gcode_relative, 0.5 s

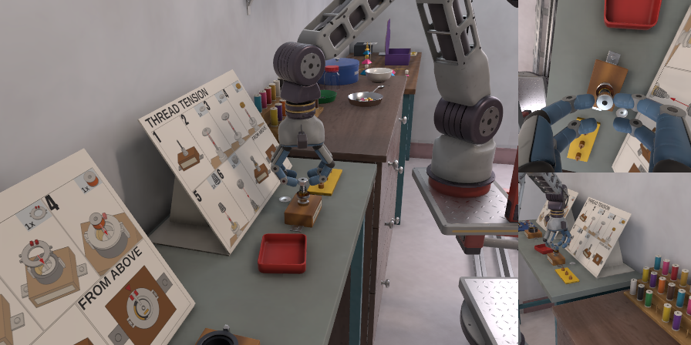R 746 308 73, 0 0 -100, 100 7 0, 23, tips 18 -20 130, 18 19 131, -18 19 130, -18 -19 130. Base. Camera 729 1150 484, 12 -90 -41, -99 -10 -7

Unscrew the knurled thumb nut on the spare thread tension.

G91 G1 X-15.2 Y9.2 Z-0.2 A-0.4 B-0.2 C-62.8 S23.0
